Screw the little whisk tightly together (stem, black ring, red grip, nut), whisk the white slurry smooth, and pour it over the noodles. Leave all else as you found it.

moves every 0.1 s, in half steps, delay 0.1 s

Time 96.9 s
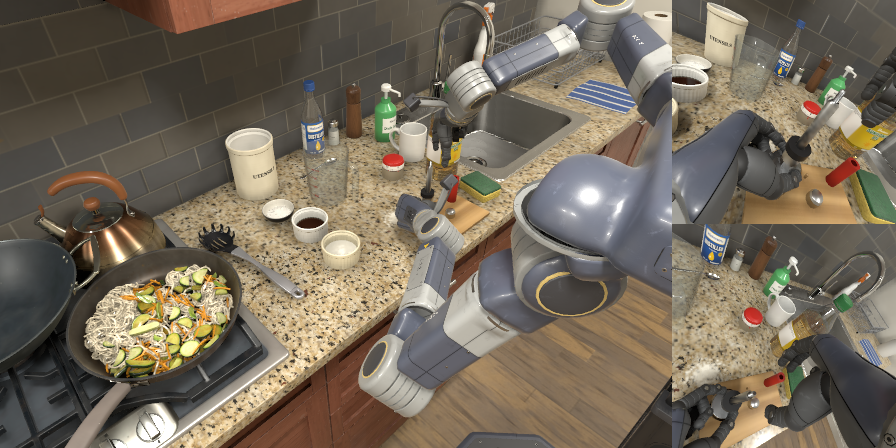C540 R555642480502600500502500600054t515512624i524581626m506581626r490541566l478539559e624573483 L546671471548549573584500445016t518475625i516431625m506457573r490460565l478461559e518653346

R540560558501512496500e531528510
R535552553500510498500e525526508
R528544544500510498500
R520538531
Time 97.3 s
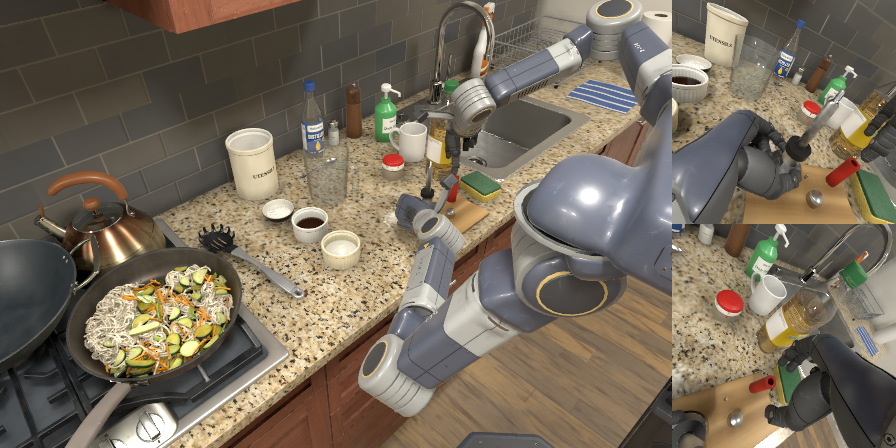C540 R565656493505600499511500599054t515512624i524581626m506581626r490541566l478539559e631578485 L545671471548549573584500445016t518475625i516431625m506457573r490460565l478461559e517653346

R510532516502502500500
R504524503
R500510498
R500502498
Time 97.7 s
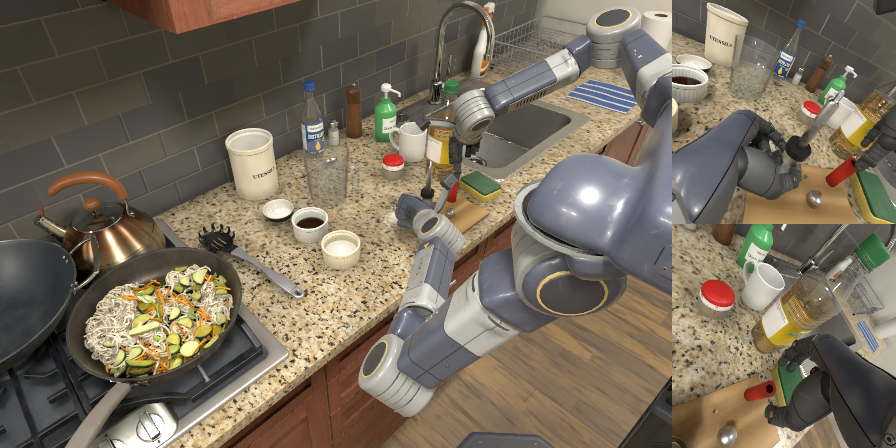C540 R568663498505600500514500599054t515512624i524581626m506581626r490541566l478539559e633583486 L545671471547549573584500445016t518475625i516431625m506457573r490460565l478461559e517653346

hold
hold
R500516498t500508500i500492500m500492500
R500532498t500512500i500488500m500487500
R500536498t500511500i500488500m500487500e490518501
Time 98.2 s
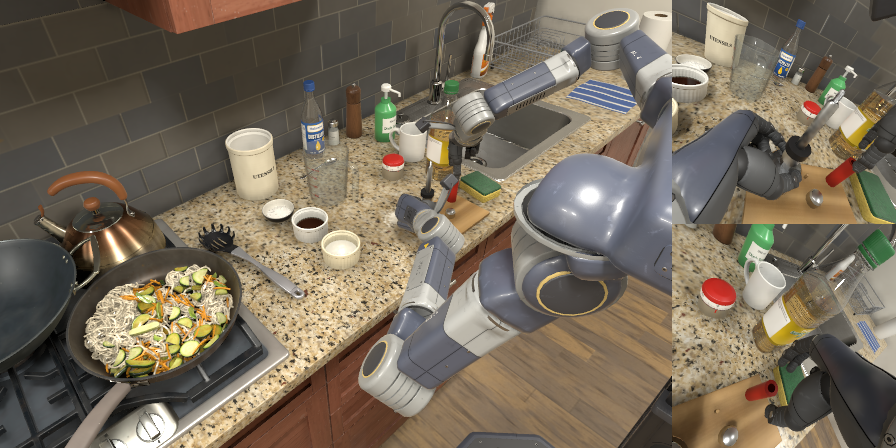C540 R568665497505600500514500599050t515514624i524579626m506579626r490541566l478539559e632584486 L545671471547549573584500445016t518475625i516431625m506457573r490460565l478461559e517653346

R502532498t500510500i500487500m500487499e492512501
R500522498t500510500i500488500 Le504500501
R500516498t500510500i500493500m500494500
Rt500501500i500496500m500498500
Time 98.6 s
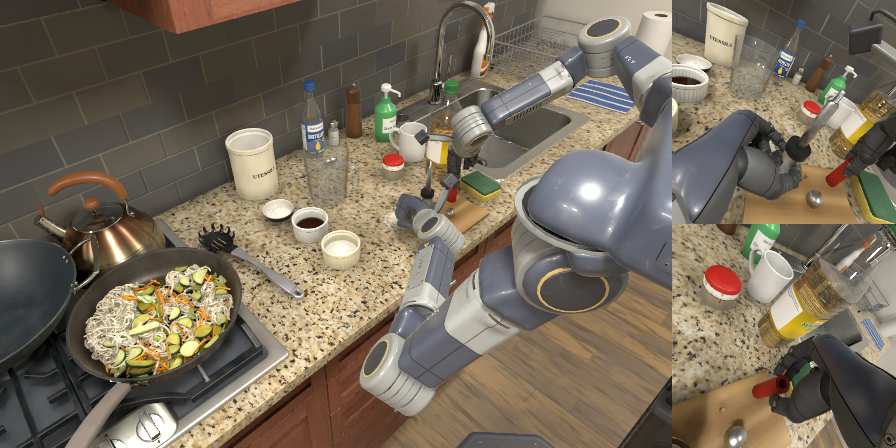C540 R568672497505600500514500599019t515528625i524563626m506563625r490541566l478539559e631587486 L545671471548549573584500445016t518475625i516431625m506457573r490460565l478461559e518652345

Rt501505498i499496498m500497498
R502502498t501511496i498493497m500494497r500500497l501500497
Rt502517494i498492497m500493497
Rt502514496i499494498m500494498r500500497
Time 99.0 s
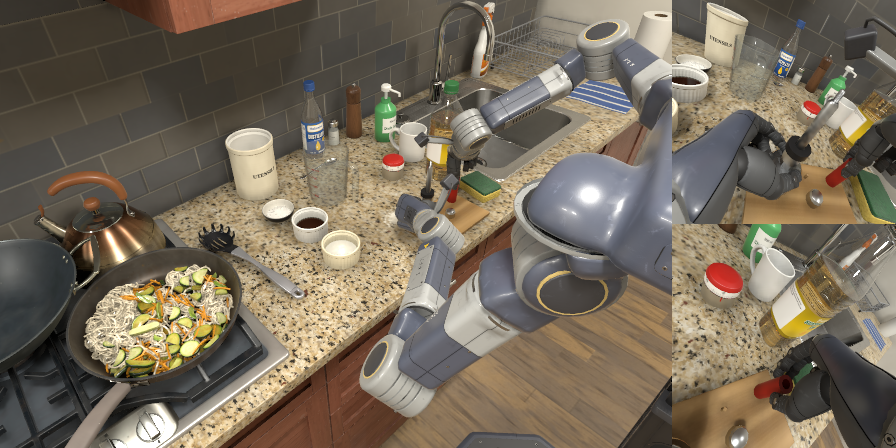C540 R568673497505600500514500599016t515529624i524560625m506561625r490541565l479539559e631588486 L545671471548549573584500445016t518475625i516431625m506457573r490460565l478461559e518653345

R500500500t501510497i499495498m500495498r500500497l501500498
Rl501501498
Rr500500497l500500498
Ri499495499r500500497l500500498
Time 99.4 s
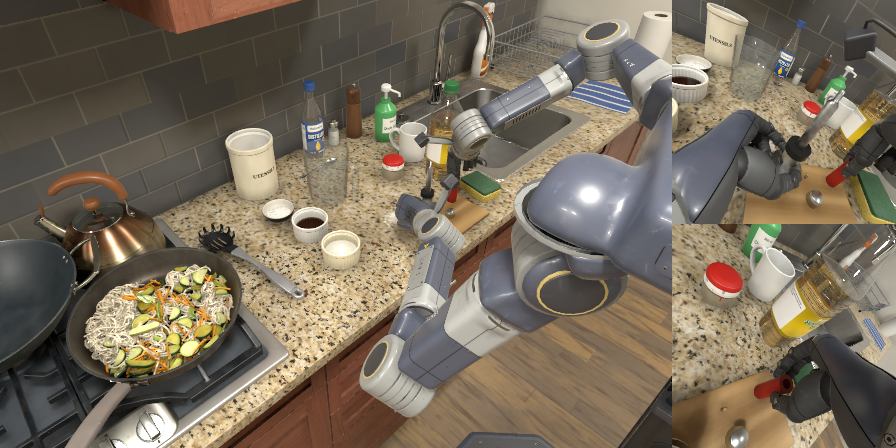C540 R568673497505600500514500599016t515530624i524560625m506561625r490540561l479540555e631588486 L546671471547549573584500445016t518475625i516431625m506457573r490460565l478461559e518653345

hold
R500488498r500501497l500501498
R500464498e502474498
R497438493
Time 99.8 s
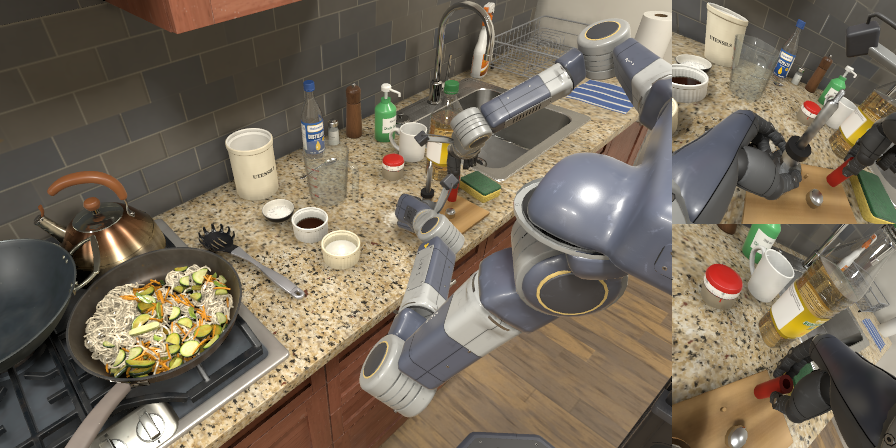C540 R568671497505600500514500599016t515530624i524560625m506561625r490541558l479540553e631588486 L545671471548549573584500445016t518475625i516431625m506457573r490460565l478461559e518653345

R490418486r499501499l500501499
R481412475e489452492
R471412464t501511497r500501499l500501499
R464414454t501512497r500501499
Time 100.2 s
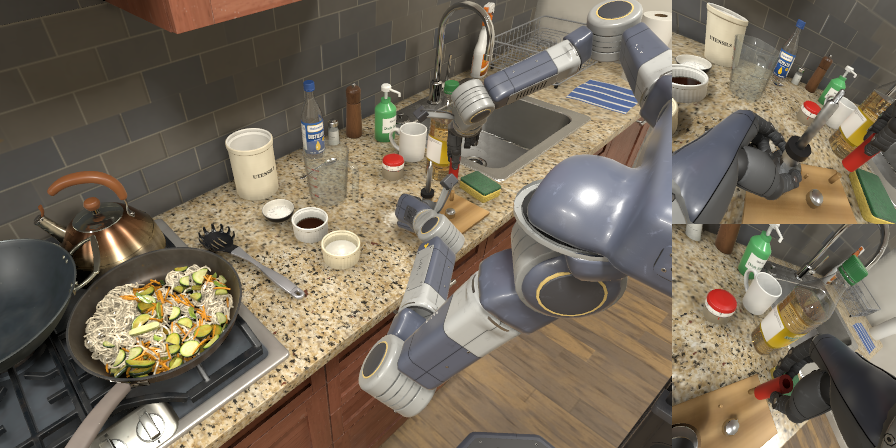C540 R565653494505600500514499599016t515530624i524560625m506561625r490542556l478541551e631578485 L546671471547549573584500445016t518475625i516431625m506457573r490460565l478461559e517653346

R462416452t501513497i499494498m500494498
R460416454t501515496i499493498e460460482
R462418454t501515495m500493497r500501500e458460480
R464424456i499493497e460466480
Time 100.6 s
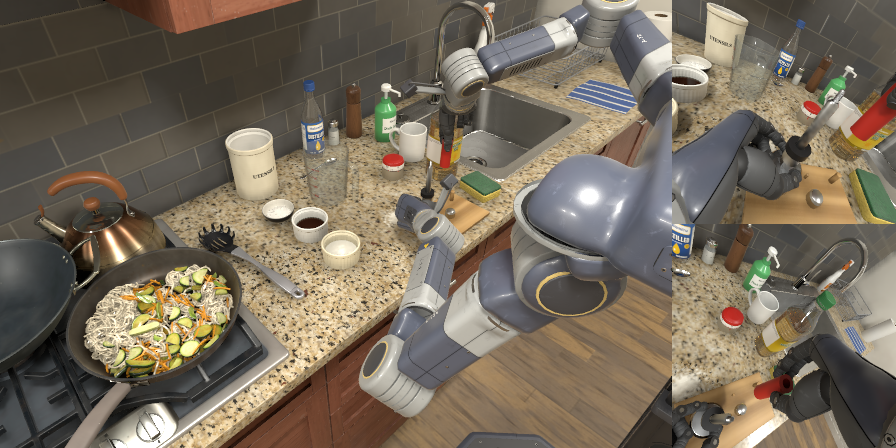C540 R556634483505600500514499599015t515530624i524560626m506562625r490543556l478542551e623570482 L545671471548549573584500445016t518475625i516431625m506457573r490460565l478461559e518653346

R467434459500502500500m499492496e462472481
R471454462e462482481
R473476462500500500500e462492482
R478496471
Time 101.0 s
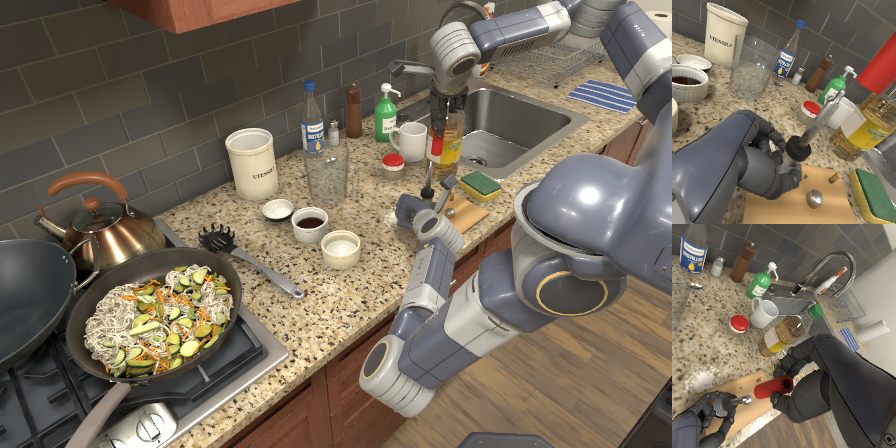C540 R549622474505600500515499599015t515530624i524559625m506561624r490543556l478542551e615563477 L545671471548549573584500445016t518475625i516431625m506457573r490460565l478461559e518653345

R488510484
R499514496
hold
R502502500
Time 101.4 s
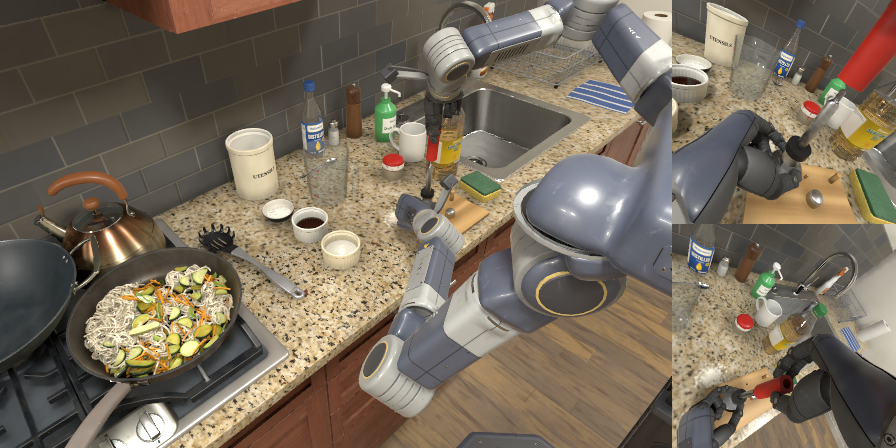C540 R546624471505600500514499599015t515530624i524559625m506561624r490543556l478542551e611564476 L545671471548549573584500445016t518475625i516431625m506457573r490460565l478461559e518653346

hold
hold
R500502500
R500506502
R500508502
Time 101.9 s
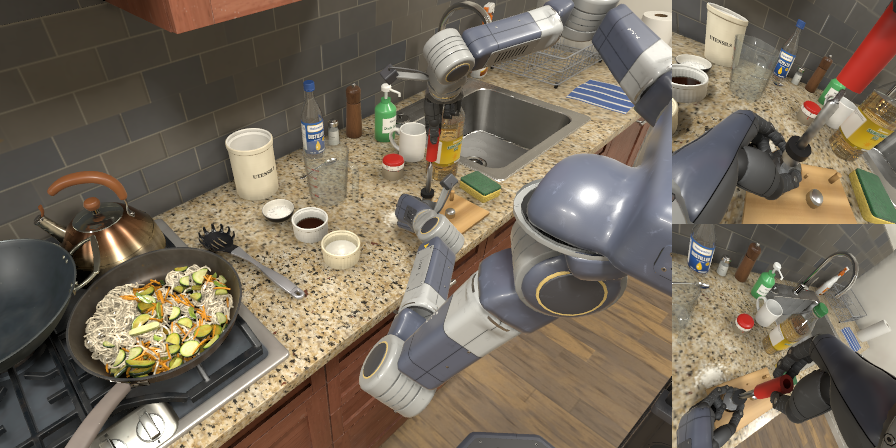C540 R546624472505600500514499599015t515530624i524559625m506561624r490543556l478542551e611565476 L545671471548549573584500445016t518475625i516431625m506457573r490460565l478461559e518653346

R500508500
R500510500
R500512500
R502514498
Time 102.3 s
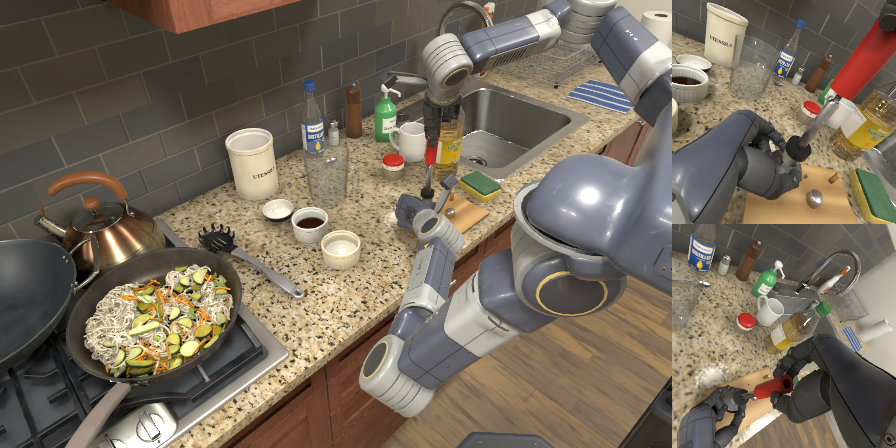C540 R546627472505600500514499599015t515530624i524559625m506561624r490543556l478542551e610566477 L545671471548549573584500445016t518475625i516431625m506457573r490460565l478461559e518653346

R502516498
R502518500
R500520500
R500532498e494512501
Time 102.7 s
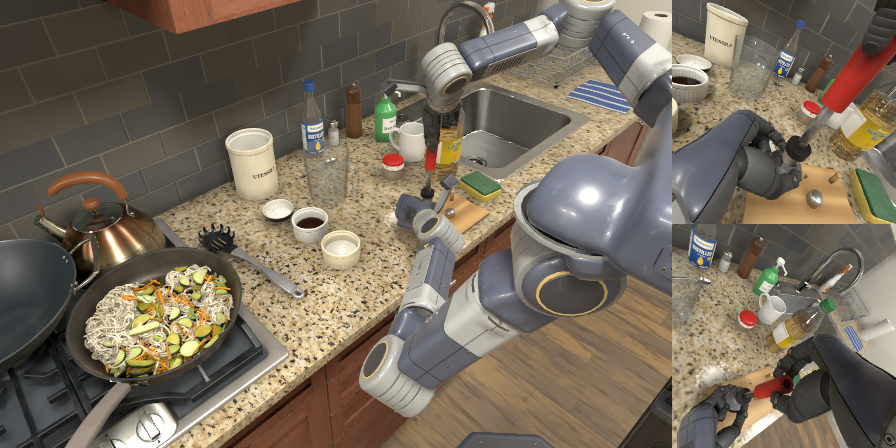C540 R546630472505600500514499599015t515530624i524559625m506561624r490543556l478542551e610568477 L545671471548549573584500445016t518475625i516431625m506457573r490460565l478461559e518653346

R500544498e493516503
R502548500
R502546500
R502538498
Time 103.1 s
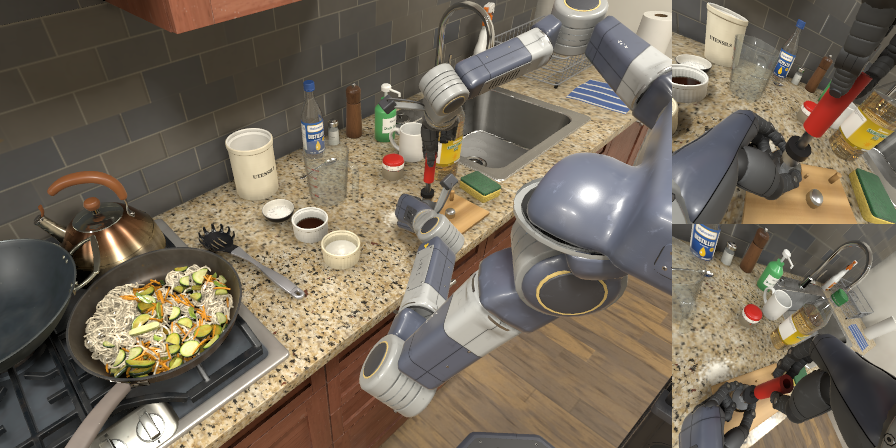C540 R546640472505600500514499599015t515530624i524559625m506561624r490543556l478542551e608572478 L545671471548549573584500445016t518475625i516431625m506457573r490460565l478461559e518653345

R500528498
R500518500
R502512500
R502506500
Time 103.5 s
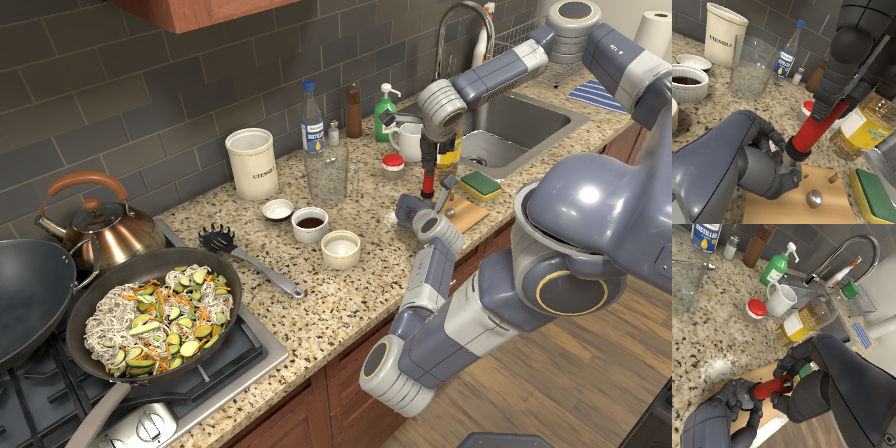C540 R546646472505600500514499599015t515530624i524559625m506561624r490543556l478542551e607576478 L545671471548549573584500445016t518475625i516431625m506457573r490460565l478461559e518653345

hold
hold
Rt501511497i499495499m500495498
Rt500504499i500498499m500498499
Rt500499500i500501500m500501500
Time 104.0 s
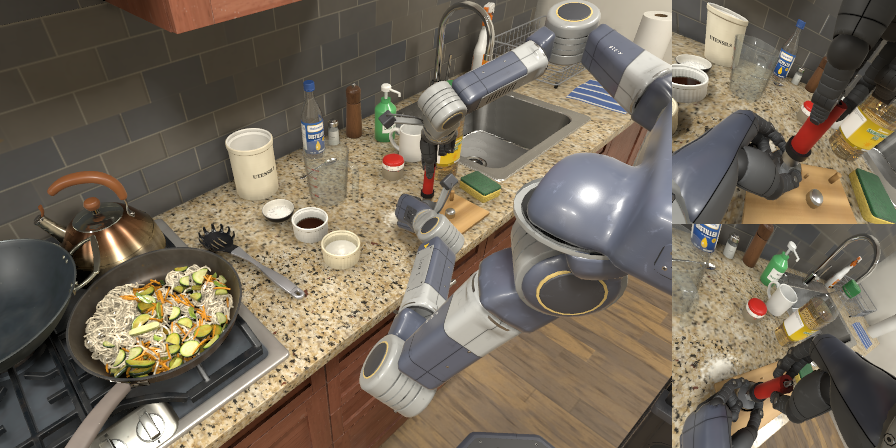C540 R546646472505600500514499599015t515530624i524560625m506561624r490543556l478542551e607576478 L545671471548549573584500445016t518475625i516431625m506457573r490460565l478461559e518653345

Rt500498500i500502500m500502500
Rt500497500i500503500m500503500
Rt500496500i500504500m500504500
Rt500489500i500514500m500512500r500498503l500498504
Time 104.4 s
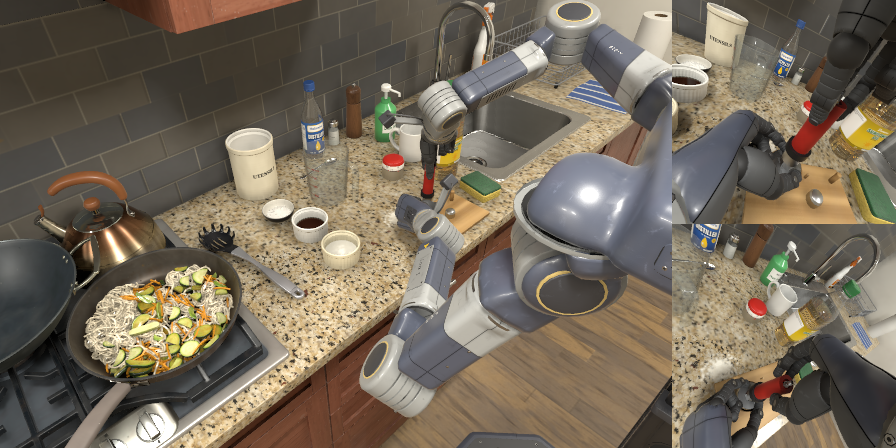C540 R546646472505600500514499599020t514527624i524562625m506564625r490543556l478542551e607576478 L545671471548549573584500445016t518475625i516431625m506457573r490460565l478461559e518653345

Rt500485500i500519500m500517500l500499503
Rr500498506l501498506
Rr500500504l501500503
Ri499502500r500500503l500500503
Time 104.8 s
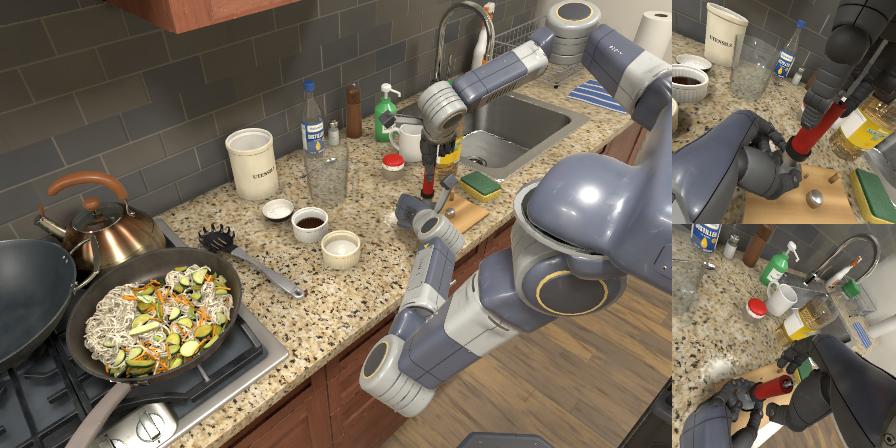C540 R546646472505600500514499599052t514513624i524580625m506580625r490541560l478540555e607576478 L545671471548549573584500445016t518475625i516431625m506457573r490460565l478461559e518653345

Rm500501501r500500502l500500502
R500498498r500500502l501499503
R500486498r500500502l501500501
R502472500r500500502l500500501e505480497
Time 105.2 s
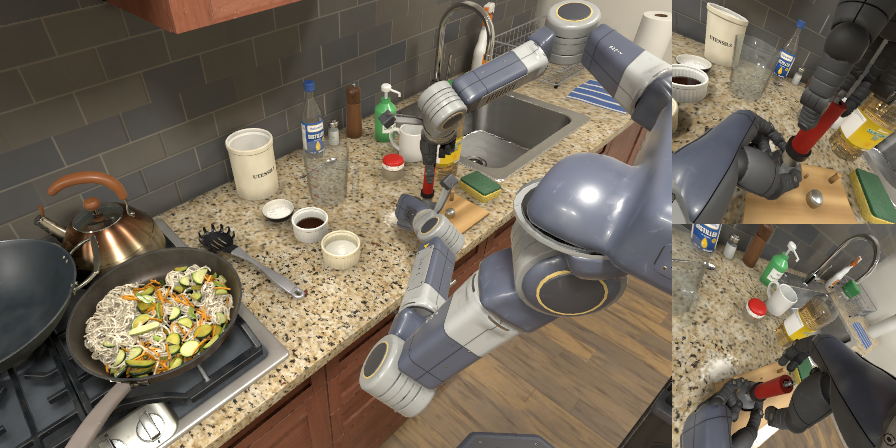C540 R546646472505600500514499599056t514511624i524582625m506582625r490541564l479539559e607576478 L545671471548549573584500445016t518475625i516431625m506457573r490460565l478461559e518653345

R502452500e507470495
R506446499500498500500r500499501e512470498
R524488501500492500500e525490508
R544542504500486502500e542514520
